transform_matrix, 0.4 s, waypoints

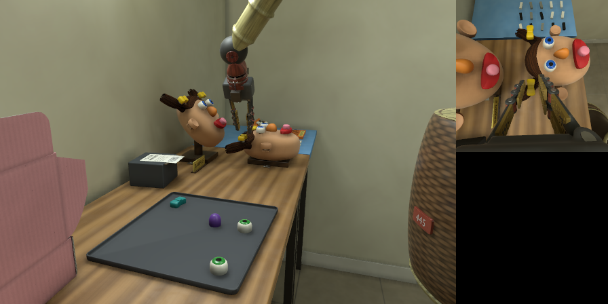R 520 -589 150, -12 -46 -88, -97 24 1, 32. Camera 533 557 360, 4 -97 -26, -100 -4 0
matrix: -0.211 -0.970 -0.123 0.520 -0.851 0.244 -0.465 -0.589 0.481 0.007 -0.877 0.150; gripper: 0.032

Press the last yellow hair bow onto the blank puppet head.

matrix: 0.061 -0.998 0.019 0.454 -0.870 -0.063 -0.490 -0.578 0.490 0.013 -0.872 0.208; gripper: 0.072
